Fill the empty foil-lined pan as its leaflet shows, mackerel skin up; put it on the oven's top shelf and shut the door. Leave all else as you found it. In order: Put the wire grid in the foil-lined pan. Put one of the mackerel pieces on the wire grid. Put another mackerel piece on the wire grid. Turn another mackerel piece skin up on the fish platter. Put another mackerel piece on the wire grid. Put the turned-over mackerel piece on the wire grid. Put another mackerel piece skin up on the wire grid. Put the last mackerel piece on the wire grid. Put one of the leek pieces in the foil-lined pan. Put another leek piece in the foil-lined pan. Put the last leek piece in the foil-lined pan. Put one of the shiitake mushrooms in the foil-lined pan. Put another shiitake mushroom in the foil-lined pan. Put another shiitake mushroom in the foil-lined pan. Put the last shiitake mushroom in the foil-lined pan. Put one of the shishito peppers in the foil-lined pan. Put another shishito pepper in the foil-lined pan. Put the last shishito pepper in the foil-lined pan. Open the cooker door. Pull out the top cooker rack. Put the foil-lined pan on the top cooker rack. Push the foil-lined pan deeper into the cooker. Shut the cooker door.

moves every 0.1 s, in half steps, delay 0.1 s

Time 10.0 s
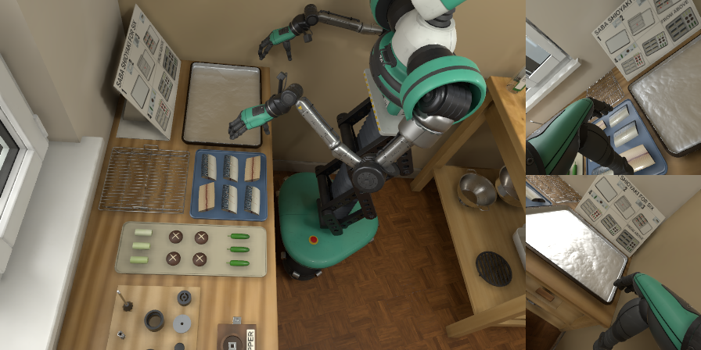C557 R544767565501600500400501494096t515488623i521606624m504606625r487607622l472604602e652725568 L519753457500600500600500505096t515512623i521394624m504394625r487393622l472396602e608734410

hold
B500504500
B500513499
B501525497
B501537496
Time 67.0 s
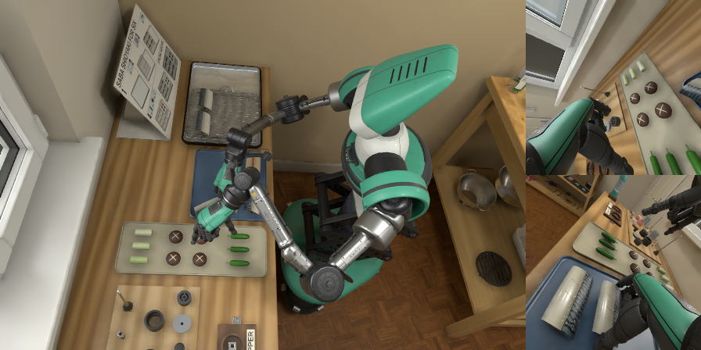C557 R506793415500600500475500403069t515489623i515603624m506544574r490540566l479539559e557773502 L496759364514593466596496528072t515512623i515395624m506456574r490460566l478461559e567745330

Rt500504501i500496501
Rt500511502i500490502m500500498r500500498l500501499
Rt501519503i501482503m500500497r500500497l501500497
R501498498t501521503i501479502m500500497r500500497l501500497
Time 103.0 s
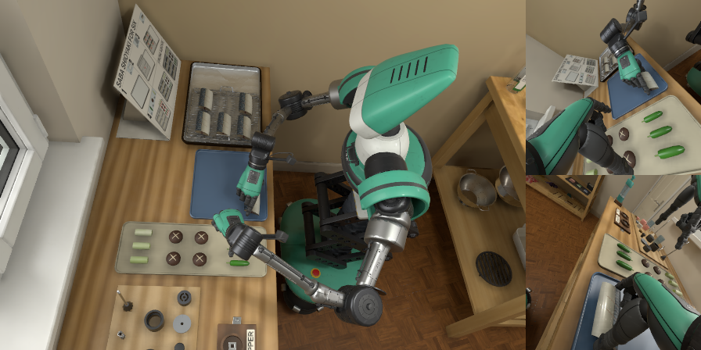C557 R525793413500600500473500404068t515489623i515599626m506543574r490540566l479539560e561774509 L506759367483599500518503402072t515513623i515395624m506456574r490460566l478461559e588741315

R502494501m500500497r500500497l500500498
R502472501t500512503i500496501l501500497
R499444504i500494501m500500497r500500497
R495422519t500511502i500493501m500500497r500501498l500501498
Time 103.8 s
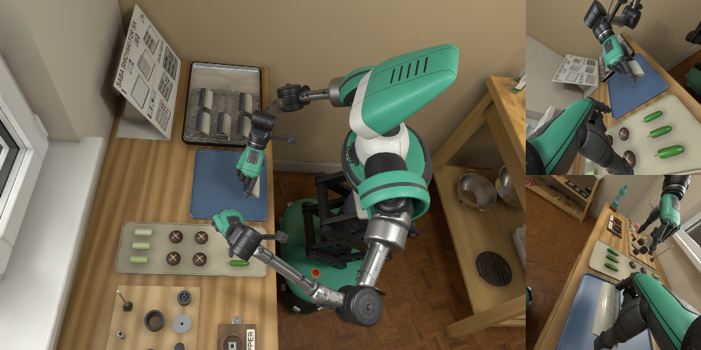C557 R522776424500600500473500404063t515492624i515597626m506544568r490541561l479540555e557768512 L506759367483599500518503402072t515513623i515395624m506456574r490460566l478461559e588741315

R472502609t500517502i500488502m500501498r500501498l500501498
R471502608t500517502i500486502r500501498
R472502606t500518502i500485502m500500498
R472502606503498500500t501518502i501483502r500500498l500500499
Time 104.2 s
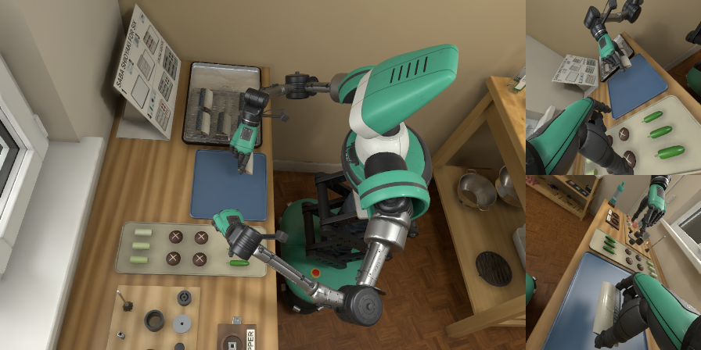C557 R516777446500600499473499404061t515495625i515597626m506545565r490542558l478541553e564767527 L506759367483599500518503402072t515513623i515395624m506456574r490460566l478461559e588741315

R472502609
R472502609
R472502606t501518502i500484502m500501499r499501499l500501499
R472502606
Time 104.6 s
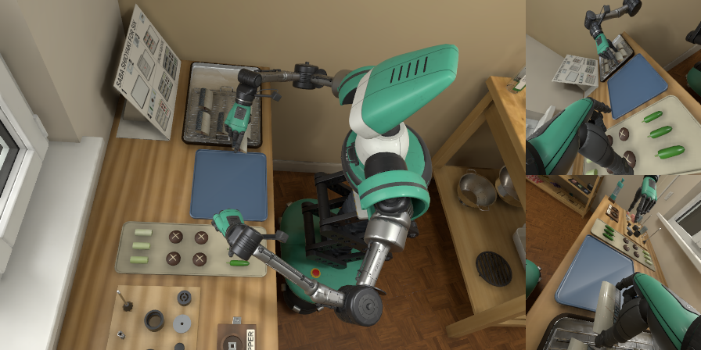C557 R511777468500600500474500404060t515495625i516595627m506544564r490542557l478541552e572764539 L506759367483599500518503402072t515513623i515395624m506456574r490460566l478461559e588741315

R472502606
R472502606
R472502606500498500500
R473502608
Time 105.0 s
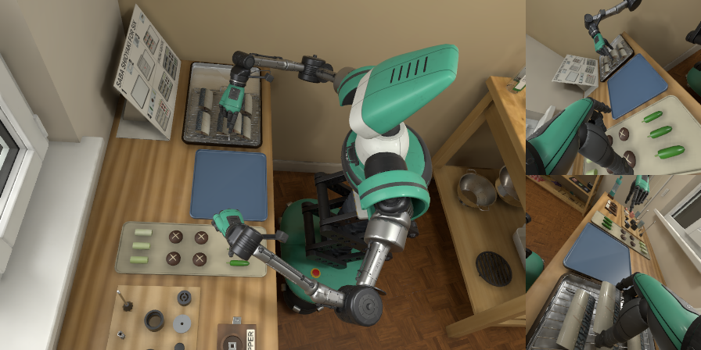C557 R505778490500600500474500403060t515495625i515596627m506545563r489543556l478542551e578760546 L506759367483599500518503402072t515513623i515395624m506456574r490460566l478461559e588741315

R473502608
R472500606
R474500601
R479500579
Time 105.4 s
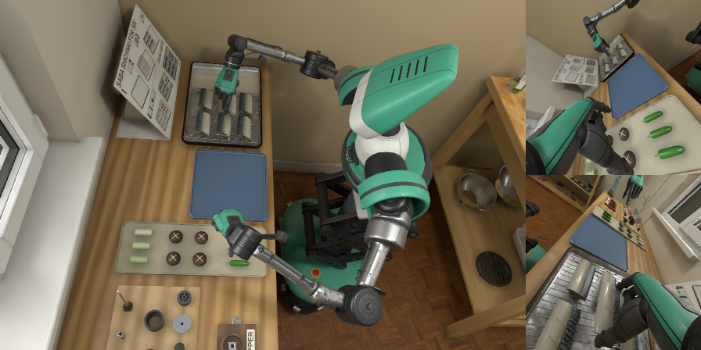C557 R500778509500600499475499403060t515495625i515596627m506545563r489543556l478542551e580757548 L506759367483599500518503402072t515513623i515395624m506456574r490460566l478461559e588741315

R487500554
R493500528
hold
hold
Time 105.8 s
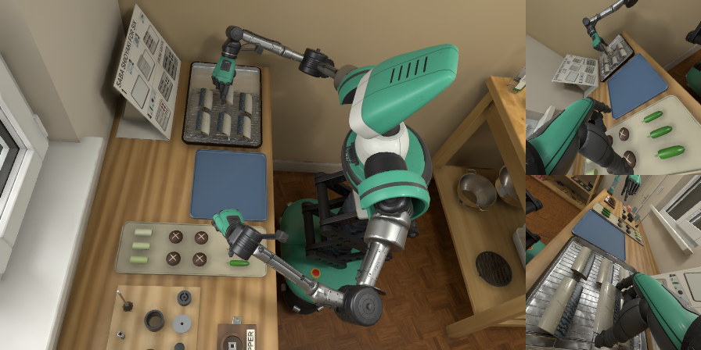C557 R497778521500600499475499403060t515496625i515596627m506545563r489543556l478542551e579755549 L506759367483599500518503402072t515513623i515395624m506456574r490460566l478461559e588741315

hold
R500520497503498500500e503500503 L492504478498498506500t500494502i500505502
R500542497 L483508455497496510500t500489502i500511502
R501546498 L475514427493494515500t500489501i500511501
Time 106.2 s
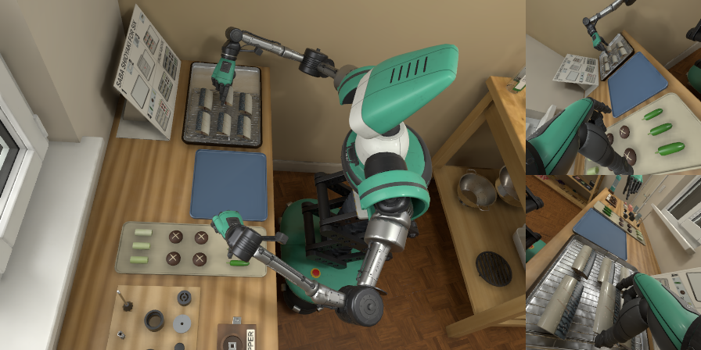C557 R497780521500600500475500403060t515496625i515596627m506545563r489543556l478542551e579755549 L505759366482598499518503402070t515511623i515396624m506456574r490460566l478461559e588741314

R501534498 L469518409491494521500t500489500i500511500
R500526500500500500500 L466522397488492524500t500491499i500510499
R501526498t501513502i500487502 L464522395488492524500t500490500i500511500
R500516500499500494500t500504501i500496501 L463522397489494522500t500488500i500512500
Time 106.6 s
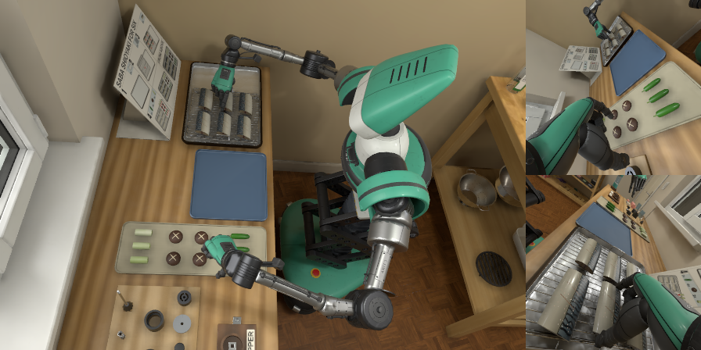C557 R497788521500600501476501403060t515495625i515596627m506545563r489543556l478542551e580757549 L498763346467594492523500403045t515495624i515414625m506456574r490460566l478461559e593740312

R497506500498500490500t500499500i500501500 L463522397489494522500t500488500i500512500e515494494
R497500500497500487500t500499500 L463522397488492524500t500490500i500505500
R498498499497500487500i500501500 L463520394488492524500t500501500
R498498499497500487500t500500501i500501500 L463522397488492524500t500498499i500506499m500500499
